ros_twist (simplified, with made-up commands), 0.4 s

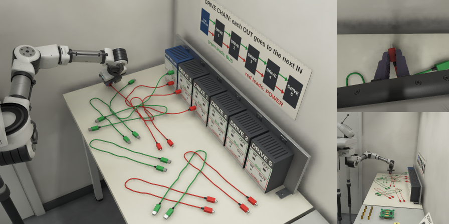R 663 476 32, -12 48 -87, 96 27 1, 14. Base. Camera 337 -820 1053, 32 66 -68, 90 -43 1

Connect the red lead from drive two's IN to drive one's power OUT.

twist: {linear: {x: 0.059, y: -0.121, z: 0.134}, angular: {x: 0.00, y: -0.02, z: -0.53}}
gripper: {position: 0.000}
cmd_vel: {linear: {x: 0.000, y: 0.000}, angular: {z: 0.000}}
